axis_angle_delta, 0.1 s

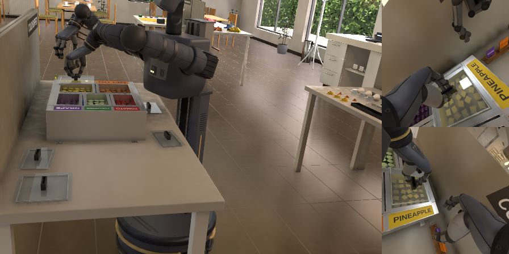R 370 -371 219, 0 0 -100, 97 26 0, 68, tips 15 5 125, 24 88 125, 6 88 125, -10 40 66, -21 39 60. L 413 -210 164, 1 0 -100, -88 47 -1, 9, tips 15 -35 124, 24 -59 126, 6 -59 125, -10 -42 56, -22 -42 51. Base. Camera 1207 1330 576, -66 -67 -34, -73 68 9

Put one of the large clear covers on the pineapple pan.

right position: 0.0 0.1 0.0; gripper: 6.7; thumb: 0.0 0.0 0.0; index: 0.0 0.0 0.0; middle: 0.0 0.0 0.0; ring: 0.0 0.0 -0.1; little: 0.0 0.0 0.0
left position: 0.1 0.1 -1.1; rotation: -0.93 -0.35 -0.14 0.4; gripper: 0.0; thumb: 0.2 -1.7 -0.6; index: -0.2 1.0 -0.3; middle: -0.1 0.8 -0.4; ring: 0.0 0.0 0.0; little: 0.0 0.0 0.0
base: 0.0 0.0 0.0
